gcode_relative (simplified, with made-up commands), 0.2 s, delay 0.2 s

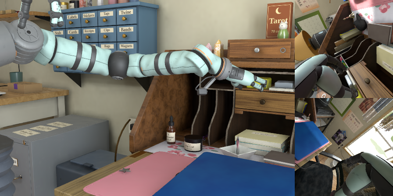R 402 55 1153, 0 0 -100, 100 0 0, 81, tips 13 -10 103, 18 89 104, 3 90 105. L 590 668 986, 0 91 -42, -100 0 1, 50, tips 13 -9 105, 18 -71 106, 4 -71 105. Camera 882 -306 1106, -56 81 -15, 82 57 -1

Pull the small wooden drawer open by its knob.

T2 G91 G1 X0.0 Y0.0 Z0.0 A0.0 B0.0 C0.0 S46.7
T2 M100 (index) 0.0 1.4 0.0
